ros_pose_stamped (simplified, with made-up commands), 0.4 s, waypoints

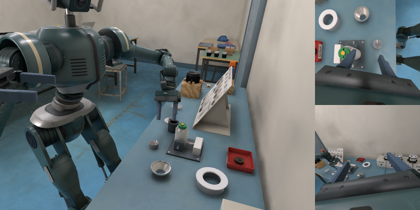R 336 -337 401, 77 63 -7, 63 -77 5, 110. L 389 165 129, 23 -46 -86, -97 -4 -24, 66. Base. Camera 763 -585 566, -45 79 -41, 86 51 5
right_pose: {position: {x: 0.3361, y: -0.3370, z: 0.4008}, orientation: {x: -0.683, y: -0.261, z: -0.648, w: 0.214}}
right_gripper: {position: 0.1100}
left_pose: {position: {x: 0.3893, y: 0.1654, z: 0.1292}, orientation: {x: 0.673, y: -0.690, z: 0.253, w: 0.081}}
left_gripper: {position: 0.0659}
base: {forward: 0.0000, left: 0.0000, turn_left: 0.000}

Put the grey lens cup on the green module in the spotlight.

right_pose: {position: {x: 0.3362, y: -0.3370, z: 0.4007}, orientation: {x: -0.683, y: -0.261, z: -0.648, w: 0.214}}
left_pose: {position: {x: 0.3572, y: 0.1397, z: 0.0665}, orientation: {x: 0.765, y: -0.509, z: 0.333, w: 0.212}}
base: {forward: -0.0001, left: 0.0000, turn_left: 0.000}
